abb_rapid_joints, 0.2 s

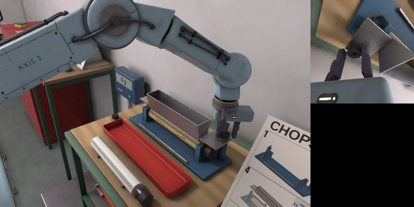R joints 9 62 -10 61 -8 68 -88, 710 -161 118, 0 0 -100, -76 65 0, 35. Torso joints 579. Base. Camera 213 -495 533, 53 69 -49, 79 -61 1
MoveAbsJ [9.5,61.8,-9.9,60.8,-8.3,68.2,-88.0], vmax, fine, tool0;
g_MoveTo 35.1;
Set_torso [579.3];
Set_base [0.0,0.0,0.0];

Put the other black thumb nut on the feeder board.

MoveAbsJ [6.9,62.6,-15.0,59.9,-3.5,69.5,-68.7], vmax, fine, tool0;
g_MoveTo 40.9;
